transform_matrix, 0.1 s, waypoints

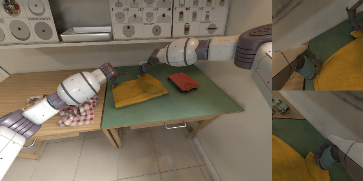R 928 -177 813, 3 1 -100, 93 36 3, 0, tips 22 52 151, 29 70 154, 6 68 153. L 823 79 800, 3 -1 -100, -99 -17 -3, 0, tips 22 -52 150, 30 -71 153, 5 -69 153. Base. Head -9 46. Camera 236 -12 1321, 69 -10 -72, -15 -99 0
right matrix: -0.365 0.931 0.027 0.928 0.931 0.364 0.011 -0.177 0.000 0.029 -1.000 0.813; gripper: 0.000; thumb: 0.022 0.052 0.151; index: 0.029 0.070 0.154; middle: 0.006 0.068 0.153
left matrix: 0.167 -0.985 0.029 0.823 -0.986 -0.167 -0.006 0.079 0.010 -0.027 -1.000 0.800; gripper: 0.000; thumb: 0.022 -0.052 0.150; index: 0.030 -0.071 0.153; middle: 0.005 -0.069 0.153
base: 0.000 0.000 0.000
head: -0.150 0.799

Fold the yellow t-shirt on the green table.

right matrix: -0.348 0.936 0.056 0.917 0.937 0.348 0.024 -0.180 0.003 0.061 -0.998 0.843; gripper: 0.001; thumb: 0.023 0.061 0.148; index: 0.030 0.060 0.151; middle: 0.006 0.065 0.152
left matrix: 0.167 -0.983 0.073 0.817 -0.986 -0.167 0.004 0.075 0.008 -0.072 -0.997 0.808; gripper: 0.001; thumb: 0.023 -0.059 0.148; index: 0.029 -0.062 0.150; middle: 0.006 -0.067 0.152
head: -0.152 0.799
